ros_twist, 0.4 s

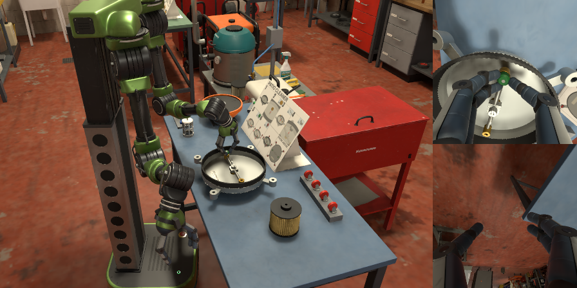R 255 -673 171, 22 -20 -96, 74 67 3, 75, tips 0 -46 145, 12 45 147, -12 46 146. L 411 -29 101, -4 -4 -100, 89 45 -6, 10, tips 0 14 145, 12 -16 147, -12 -11 146. Base. Camera 383 -1490 1099, -1 84 -55, 100 0 -2

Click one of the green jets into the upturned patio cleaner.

right_twist: {linear: {x: -0.002, y: 0.000, z: 0.001}, angular: {x: 0.00, y: 0.00, z: 0.00}}
right_gripper: {position: 0.075}
right_thumb: {thumb_x: 0.000, thumb_y: 0.000, thumb_z: 0.000}
right_index: {index_x: 0.000, index_y: 0.000, index_z: 0.000}
right_middle: {middle_x: 0.000, middle_y: 0.000, middle_z: 0.000}
left_twist: {linear: {x: 0.000, y: -0.001, z: -0.001}, angular: {x: 0.00, y: 0.00, z: 0.00}}
left_gripper: {position: 0.000}
left_thumb: {thumb_x: 0.000, thumb_y: -0.002, thumb_z: -0.002}
left_index: {index_x: 0.000, index_y: -0.002, index_z: 0.003}
left_middle: {middle_x: 0.000, middle_y: 0.006, middle_z: -0.003}
cmd_vel: {linear: {x: 0.000, y: 0.000}, angular: {z: 0.000}}
